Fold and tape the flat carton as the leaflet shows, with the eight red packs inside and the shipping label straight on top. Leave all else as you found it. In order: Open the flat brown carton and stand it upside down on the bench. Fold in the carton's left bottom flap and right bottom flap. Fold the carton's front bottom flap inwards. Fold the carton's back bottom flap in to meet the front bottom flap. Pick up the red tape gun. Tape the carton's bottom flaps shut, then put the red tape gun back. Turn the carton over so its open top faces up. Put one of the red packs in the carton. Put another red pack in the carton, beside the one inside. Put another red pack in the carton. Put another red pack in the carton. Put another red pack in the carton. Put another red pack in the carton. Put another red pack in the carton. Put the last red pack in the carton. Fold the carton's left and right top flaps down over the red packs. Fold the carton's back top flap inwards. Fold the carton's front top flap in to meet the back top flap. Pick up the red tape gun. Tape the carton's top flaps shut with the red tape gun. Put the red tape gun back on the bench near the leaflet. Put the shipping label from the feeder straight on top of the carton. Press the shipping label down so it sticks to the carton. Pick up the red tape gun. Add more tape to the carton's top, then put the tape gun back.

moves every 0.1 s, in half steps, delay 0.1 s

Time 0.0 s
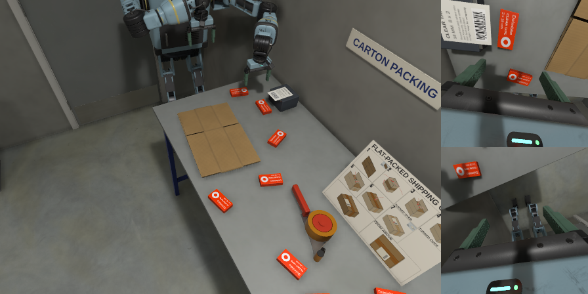C550 R479701594499600500406500466110e408664568 L550733558500600500406500466110e563679634

hold
R500490500e503506503 L499488498e493516501
R498476501497500500500e505510512 L499468498497500500500e479534502
R498468501e507510520 L502462499e462538501
R500478500500500500500e507518520 L501480502e452540496
R500504497e508534512 L498514504504500499500e459548492
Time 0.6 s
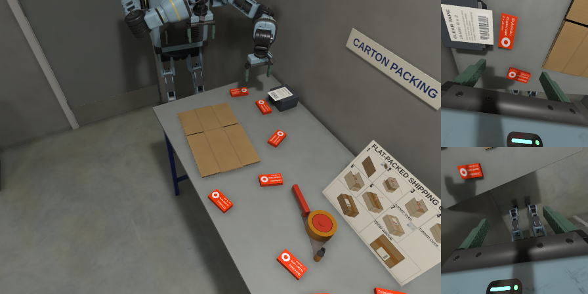C550 R479695594500600499406500466110e410666572 L550725557500600498406499466110e556686634

R500512497503500500500e505528503 L500522503e478534493
Le495514497
L502492499
L500496500500500500500
E497500
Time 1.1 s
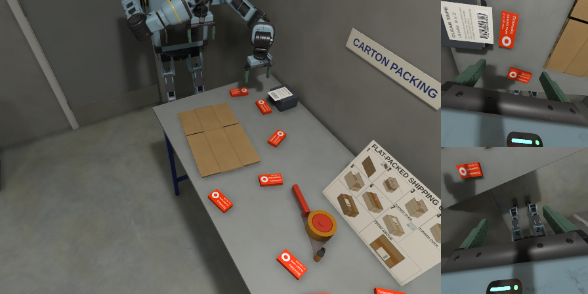C550 R479697594500600500406500466110e410670572 L550728558500600500406500466110e554690633

E479502
L500500500 E449505
E419508
E402509
E406509
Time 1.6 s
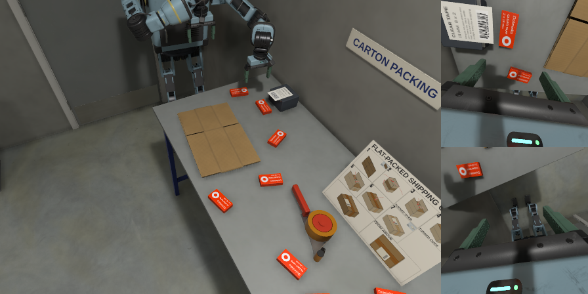C550 R479697594500600500406500466110e410670572 L550728558500600500406500466110e554690633

E431506
hold
hold
hold
hold
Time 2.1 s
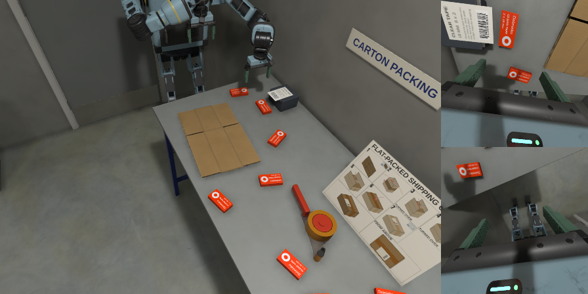C550 R479697594500600500406500466110e410670572 L550728558500600500406500466110e554690633

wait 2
R501502498500500500460
R503510486498496499460e491490497
R505522468494492498460e479478492
R508540437489486494460e464466489
R511558410487480489467e457474489 L498500499500500500460
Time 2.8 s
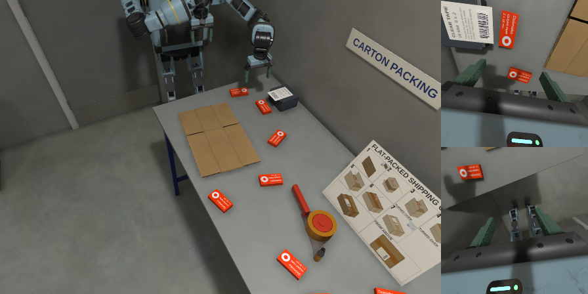C550 R480700589501600497407500462066e406666571 L550728558500600500406500466110e554690633

R514570392483474488500e461504490 L485506501501506496460
R516576385481472487500e469530491 L467516503503514492460
R516578385481472487500e475542493 L438530505504526482460
R517578383481472487500e478544496 L414540507504536476460
R517578383482472485500e485544501 L393544512506544472464e468516482
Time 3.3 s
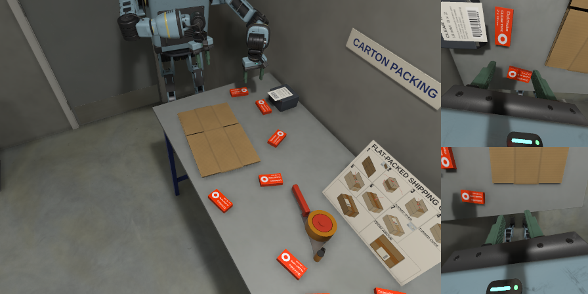C550 R484720560514598484419502441040e398672569 L540732558510600501402510480058e550695632

R516578385482472485500 L386546516506548470500e465508479
R516572391481472487500 L381542516502550471500e464498476
R514568403483476489500 L379540522499552474500e462502476
R513548430486482491500 L380530527496550477500e459510479
R509532457492488493500 L378528530492550480500e454518481
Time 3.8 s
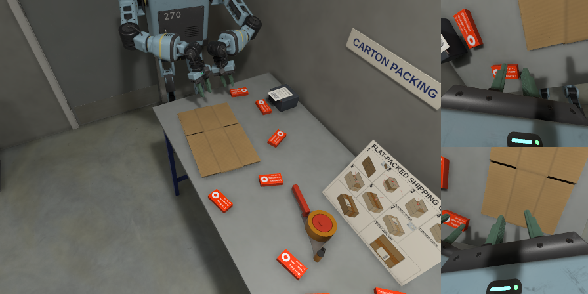C550 R488739531530592476436500423040e399683570 L509744563535593492410536524030e540696625

R506514479 L382522532491548484500e453516483
L395518532492542487500e455512484
L423512525493530491500
L452506515495520496500
L479502505
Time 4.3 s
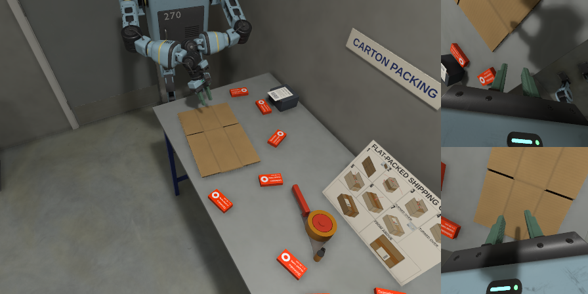C550 R489742527533591475439500421040e400684571 L483749571540587471430549551030e530699622

L493502502500502500500
R500500500
hold
hold
B501498500
B502495500
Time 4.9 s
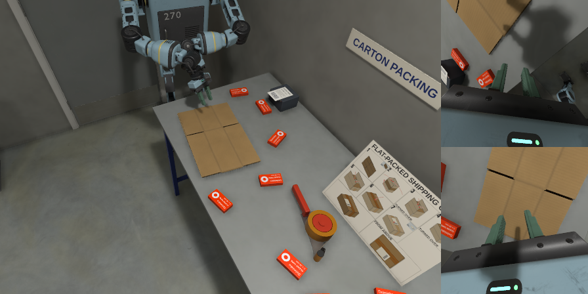C550 R489741527533591475439500421040e400684571 L481749572539587470431550553030e529699622

B503491500
B504487500
B505483500
B506480501
B508477501
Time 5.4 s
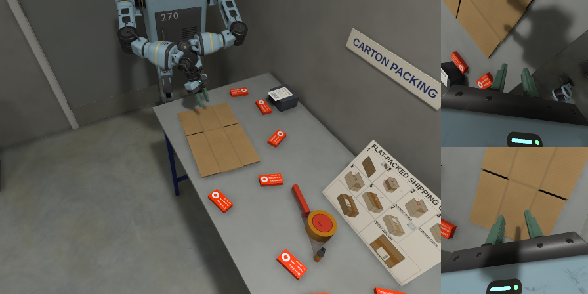C550 R485741524533591474439500421040e395684567 L477749568539587470431550552030e525699618

B509474500
B510471500
B510468500
B511466501
B512465501
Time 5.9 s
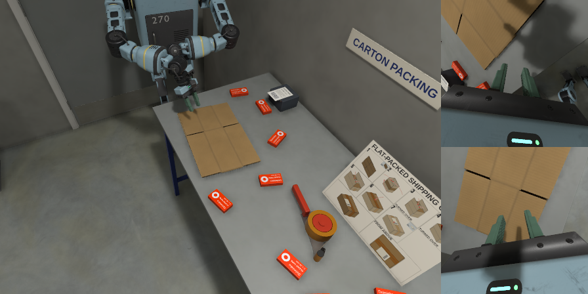C550 R472741513533591475439500421040e380684555 L463749557539587470431550552030e510699606

B512464501
B512463500
B513461500
B513461501
B513461501
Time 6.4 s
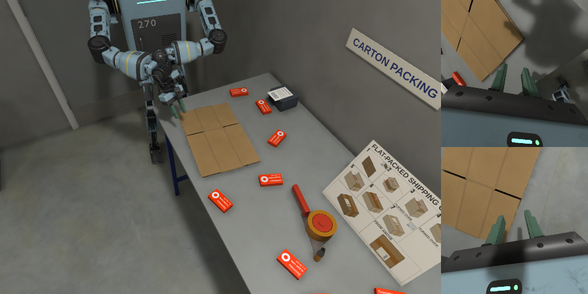C550 R455741500533591475439500421040e364684541 L447749544540587470431550552030e493699593

B513461501
B512462500
B512463500
B512464500
B511466501
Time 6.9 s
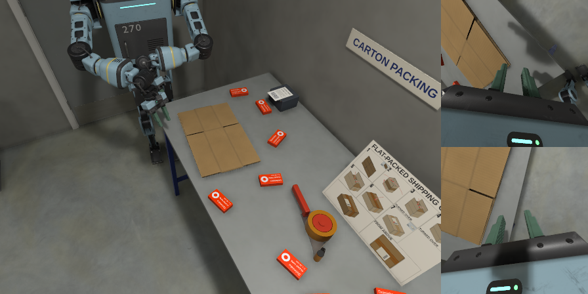C550 R438741487533591475439500420040e347684528 L430749531540587470431550552030e476699580

B510469501
B510472501
B509474500
B508477500
B506480500
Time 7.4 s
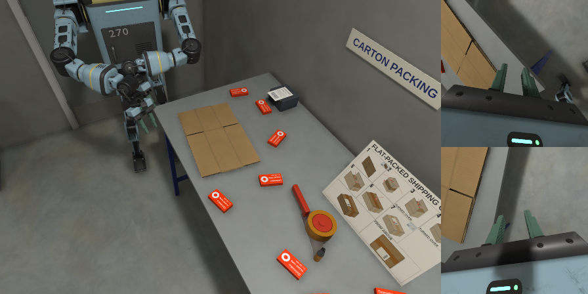C550 R427741477533591475440500420040e337684520 L418749521540587470430550552030e466699572

B505483500
B504486500
B503491500
B502495500
B501498501
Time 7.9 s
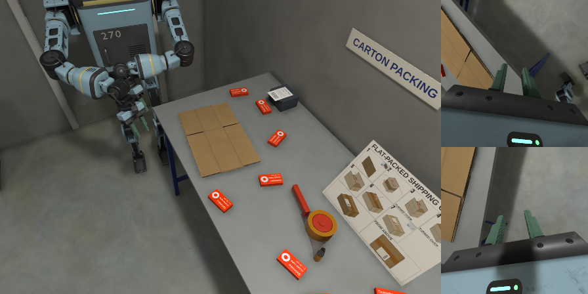C550 R420741472533591475440500420040e330684514 L411749516540587470430550552030e459699566

B502498503
B503495507
B505491511
B508488516
B511486521
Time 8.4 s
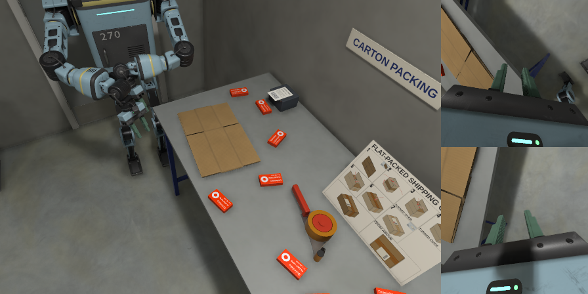C550 R421741471534591475441500419040e330684511 L412749515540587471429550550030e458699566

B512483525
B514480529
B516477533
B518474536
B520472540
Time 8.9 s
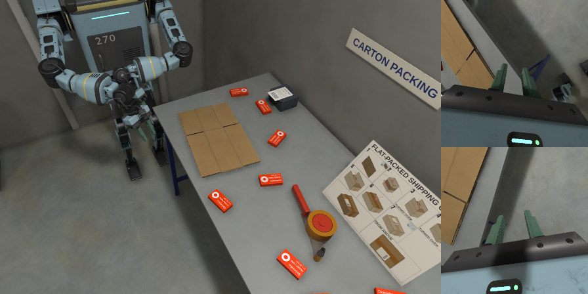C550 R430741466536591479451500413040e336684494 L416749509543587475424550542030e456699564

B522470543
B523469546
B525467548
B526465550
B527464552
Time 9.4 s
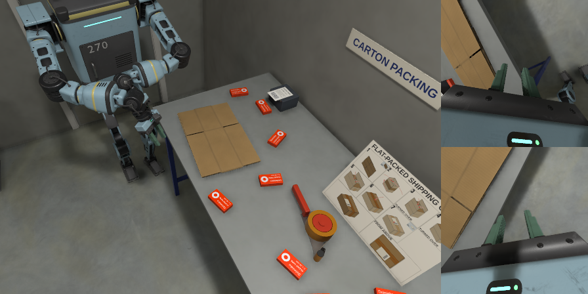C550 R443741461539591485464500407040e345684476 L422749501546587482419550530030e454699563

B527463555
B528463555
B528462556
B529461556
B529462556
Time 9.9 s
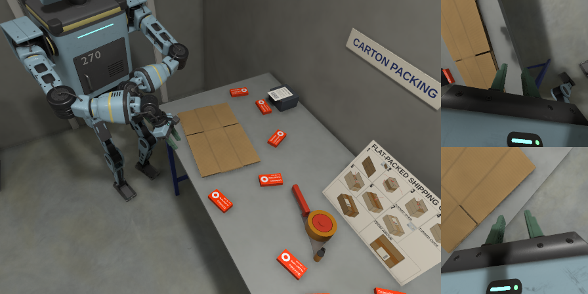C550 R461741458541591493484500401040e362684453 L433749493549587492414550513030e452699559

B529463555
B528463555
B527463554
B526464552
B525466550
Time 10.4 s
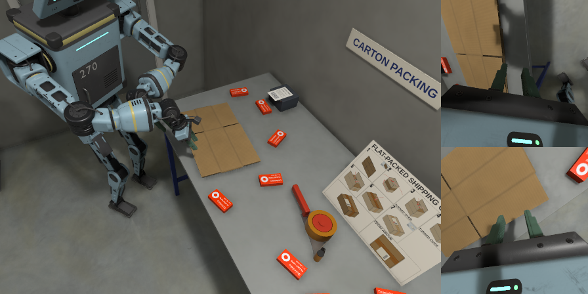C550 R480742458542591502505500400040e384684433 L446749486550587502413550495030e450699556

B524468547
B523469545
B521471542
B520473539
B518475536
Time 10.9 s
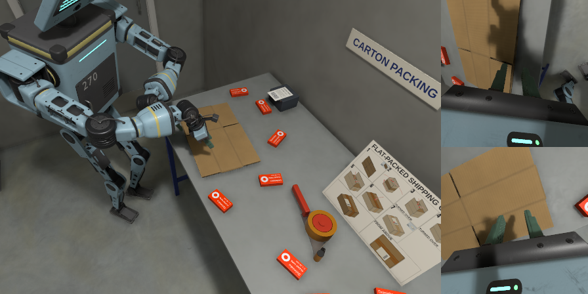C550 R497742461540591510524500403040e409684418 L458749483548587512416550479030e449699551

B516478532
B514480528
B512483524
B509486520
B507489516
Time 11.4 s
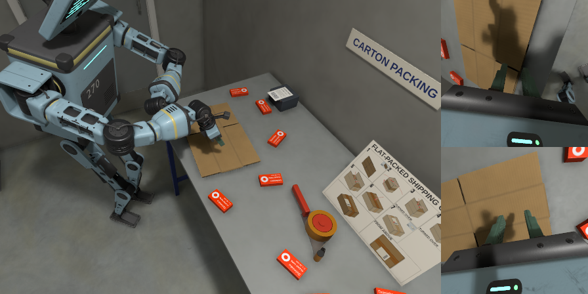C550 R506742465539591514533500406040e421684413 L465749482547587517418550471030e449699550

B505493511
B503496506
hold
hold
R498512500 L498518502
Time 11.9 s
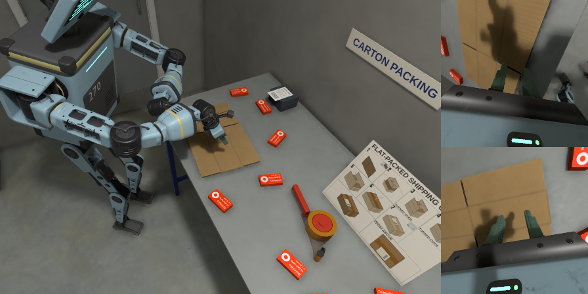C550 R509742466539591515537500407040e426684411 L467749482546587518419550468030e448699549

R496530499 L499540504500502500500
R492558500500502500500 L499558506500504500500
R492572500 L499564506500504500500
R490572500500502500500 L499554504
R494558499500502498500 L498536502
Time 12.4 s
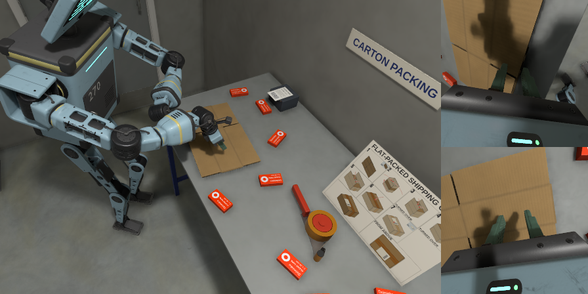C550 R507752466539591515536500407040e425690412 L467760483546587517419550469030e446704550

R496546499 L500524500500502498500
R498538498 L500520500
R500532500
R502528500e502506508 L500516500500500502500
R502516500
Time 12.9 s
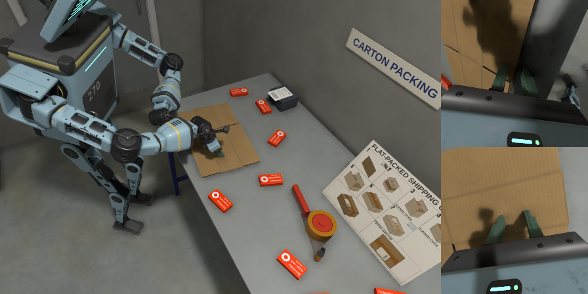C550 R506764466540591515535500406040e423696414 L466765483548586517419551470029e445707550

hold
hold
R502516498 L509508502
L515502505
R502518500 L522500508
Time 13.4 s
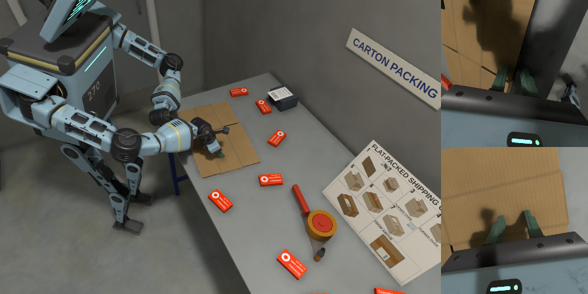C550 R506764466540590516535501406040e423696414 L467765483547587517419550470029e445707550

L526498509
L523498506
L517498503
L513496504
L511494504
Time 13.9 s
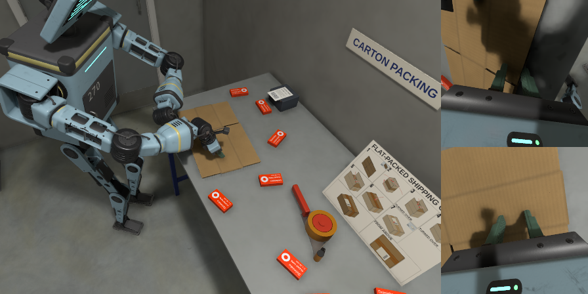C550 R506764466540590516535501406040e423696414 L470764484546587517418550470030e446706552

L511484504502502498500
R500518498 L513474504501502496500
L515466505501500494500e511476504
L517460505502500491500
L519456504504500489500
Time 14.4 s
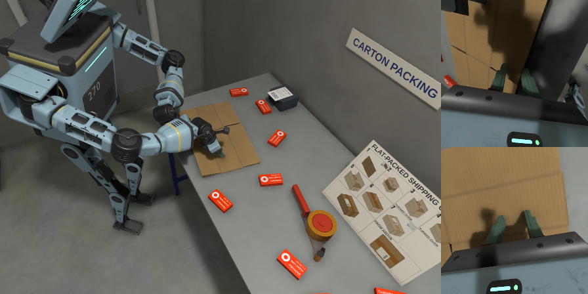C550 R507764466541590516535501406040e423696414 L471760485548586517419551471030e447703553

L523456504504500487500
L527456505505500483500
L530456508506498478500
L528466507506498480500
L522482506504500487500
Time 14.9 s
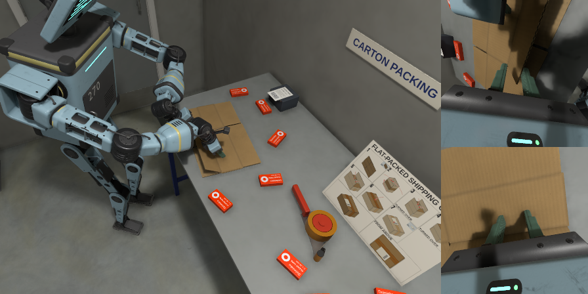C550 R507764467541590516535501406040e423696414 L476749487558579521426562474030e450698552

L522502506502500491500
L526516509
L528524509
L524524510500500500470
L513520504498500502500
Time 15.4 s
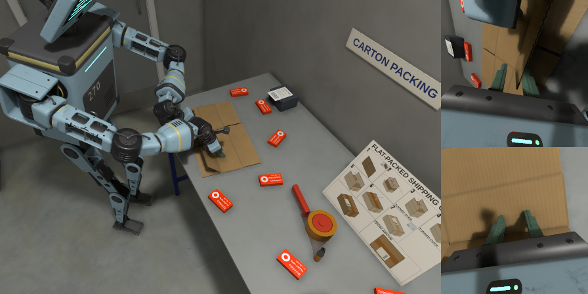C550 R507764467541590516535501406040e423696414 L482751489563574522430567476030e450698553

L500514500497498505500
L498508498497498505500
L500504498497500507500
L504502499494498513500
L506498501490496520500
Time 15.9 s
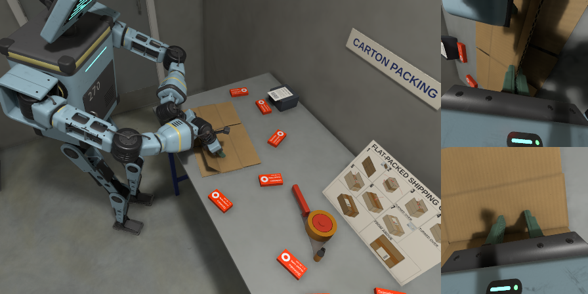C550 R507764467541590516535501406040e423696414 L481754489560577521426563476003e449699553

L509498502488496525500
L509498502486496525500e506490519
L506500501489496516500
hold
hold
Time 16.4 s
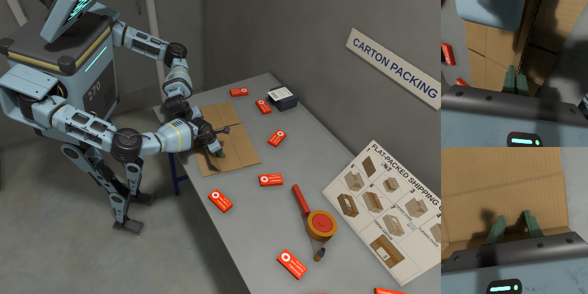C550 R507764467541590516535501406040e423696414 L483752489546587517417549473003e450696557

R495502495 L502494500
R495480493 L502486500495496505500
R499440486 L504474501495496505500
R507404474 L502468502
R516400446 L500470502499500504500
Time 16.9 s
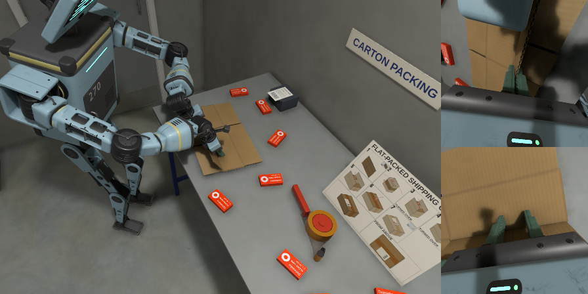C550 R507756464540590515535500406040e424690410 L484748489544589515417546470003e451695558

R525410416 L500470500497500507500
R528416403e492452459 L502460500498500509500
R530416401e493452465 L502446500496500511500
R528416403e495456474 L502430502496500513500
R528416403 L502418502495500515500
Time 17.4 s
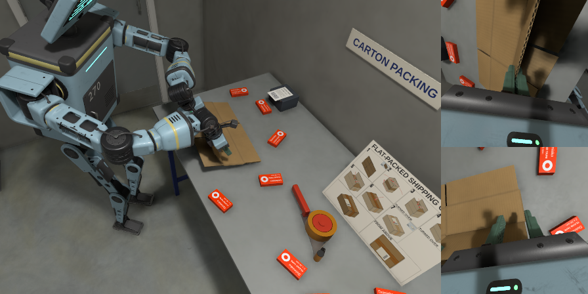C550 R513733444540590515535500406040e422680401 L484738489539591514414542470003e453690559

R523410406498498500500 L500412500495500515500e511442504
R506412417496492501500 L495412497493500518500e513418504
R468414461490480502500 L489398496492500522500e509404504
R431420511482468503500 L477388496489502527500e502394510
R406438553478462504500 L449394512488506523500e498406533
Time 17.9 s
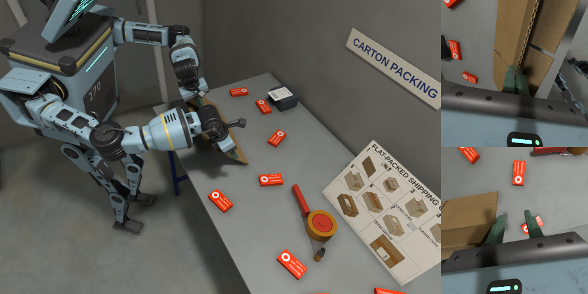C550 R513707424538592514545496411040e418666392 L483711489522597508408523468003e455666560

R396460575480462504500 L423416533489510514500e492426563
R394472584481462506500 L408456561491522508500e488462588
R396466585480462504500 L407484577495538507500e484492599
R394472586479462506500 L436508580502552520500e487518582
R396472585481462506500 L470514567506558531500e492524553
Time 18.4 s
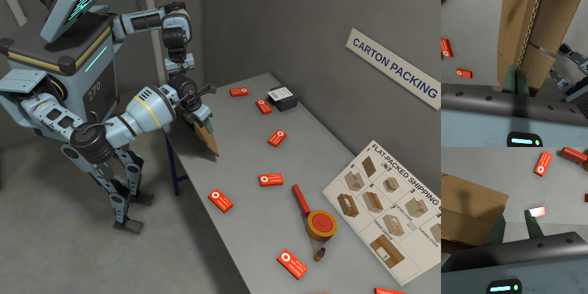C550 R489696440532594509570483431040e413660387 L464695500512599498402511483003e453656577

R398472585481462506500 L494510544508548529500e495508527
R396470583481462506500 L503508524506530519500e496490511
R394468584480460504500 L502502512503514507500
R396468583480462504500
R403472580483464505500e521456555
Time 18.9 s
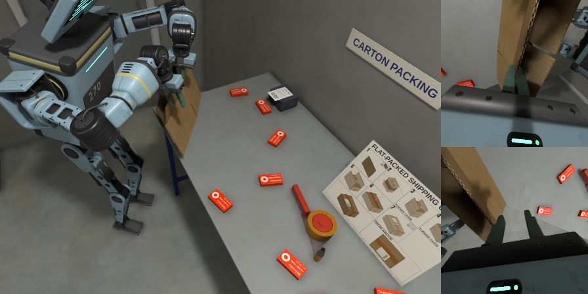C550 R461687462527596502590476463040e416651392 L461697511491600502402491519003e451657585

R414476570485468505500
R436482551489478504500
R459488532493486503500
R480496514496492501500
hold
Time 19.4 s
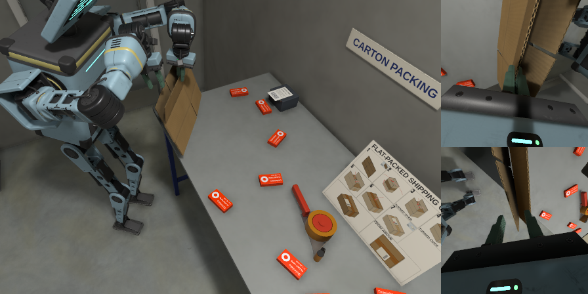C550 R441681478524597495597476491040e420641405 L461697511492600502402491519003e451657585

hold
hold
hold
hold
B501499501
B502497503
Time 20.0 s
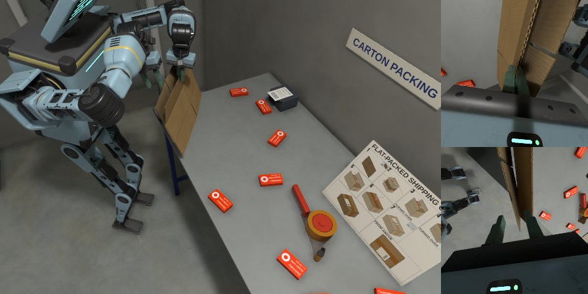C550 R441681478524597495597476491040e420641405 L461697511492600502402492519003e451657585

R502500500 B503494506
B505491509
B506488512
B508486515
B510483519
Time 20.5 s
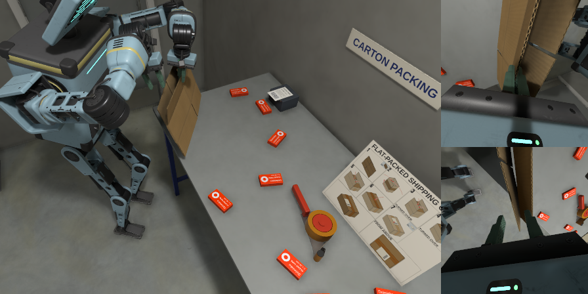C550 R444681476524597496597476495040e425641402 L462697509492600501401492515003e450658583

L500500500 B512480522
B513478524
B514475526
B515473528
B517471531
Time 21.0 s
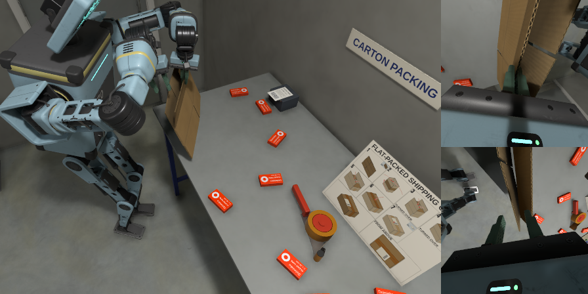C550 R451681471524597498597476504040e439641395 L466697506492600500401492506003e447658578

B518469533
B519467535
B520466537
B521465538
B522464539
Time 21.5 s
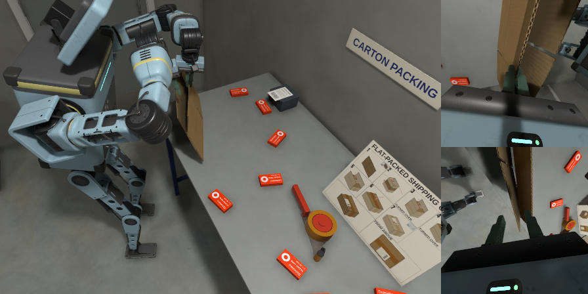C550 R461681464524597502595476517040e460641388 L471697501492600499401492492003e443658570

B523463540
B523461541
B523461542
B523461542
B523461542
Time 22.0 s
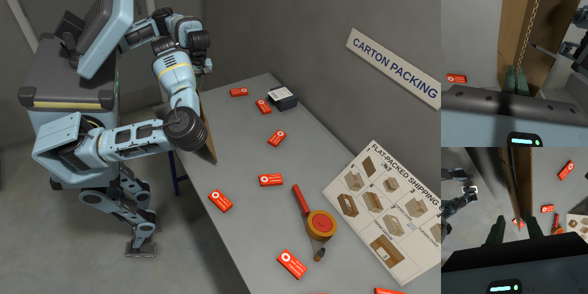C550 R474681459524597505592476530040e480641384 L479697497492600498403491479003e441658562

B523461542
B523462541
B523462541
B523463540
B522464538
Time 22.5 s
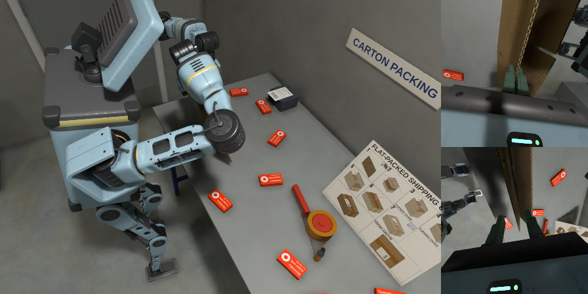C550 R488681455523597509586476544040e506641382 L487697493492600497407492464003e440658552

B520465537
B519466536
R498500499 B519468534
B518470532
B516472530
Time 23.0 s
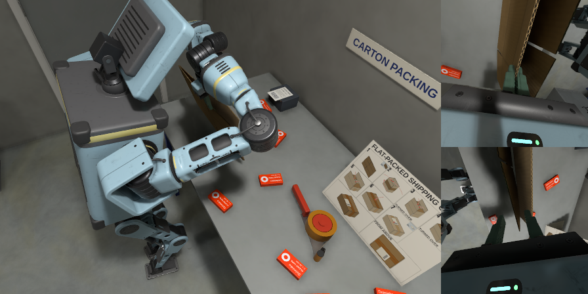C550 R501681454522597512580476555040e530641384 L494697491493600496413492451003e440658543

B515474528
B514477525
B512479522
B510482520
B509484517
